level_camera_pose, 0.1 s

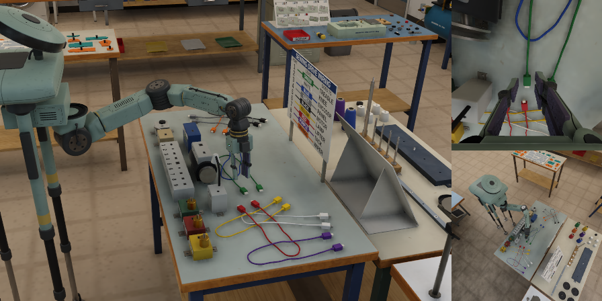R 66 991 1613, 5 99 -10, 88 0 48, 31. Base. Camera 1060, 1 49 87, 100 -1 0
R517748653505599490588500548031 B500500500

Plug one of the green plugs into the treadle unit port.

R517749653506599490588500548031
